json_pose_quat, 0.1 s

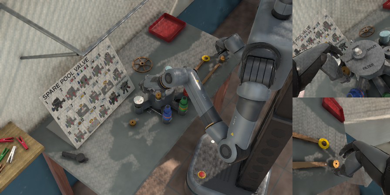R 228 -280 42, -20 -16 -97, 64 -77 0, 49, tips 16 14 124, 27 79 125, 6 80 125, -13 40 66. L 449 153 136, 0 -1 -100, -98 17 0, 76, tips 17 0 124, 28 -92 125, 6 -92 125, -13 -40 66. Camera 127 1063 1407, 22 -55 -80, -93 -37 0
{"right": {"position": [0.228, -0.280, 0.042], "rotation": [0.042, 0.932, 0.340, -0.122], "gripper": 0.049, "thumb": [0.016, 0.014, 0.124], "index": [0.027, 0.079, 0.125], "middle": [0.006, 0.080, 0.125], "ring": [-0.013, 0.040, 0.066]}, "left": {"position": [0.449, 0.153, 0.136], "rotation": [0.003, 0.643, -0.766, 0.004], "gripper": 0.076, "thumb": [0.017, 0.000, 0.124], "index": [0.028, -0.092, 0.125], "middle": [0.006, -0.092, 0.125], "ring": [-0.013, -0.040, 0.066]}}

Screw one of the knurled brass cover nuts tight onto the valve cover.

{"right": {"position": [0.228, -0.280, 0.043], "index": [0.026, 0.080, 0.125]}, "left": {"position": [0.442, 0.154, 0.136], "rotation": [0.003, 0.642, -0.767, 0.004], "gripper": 0.064, "thumb": [0.017, 0.000, 0.123], "index": [0.027, -0.080, 0.125], "middle": [0.006, -0.079, 0.125], "ring": [-0.013, -0.040, 0.067]}}
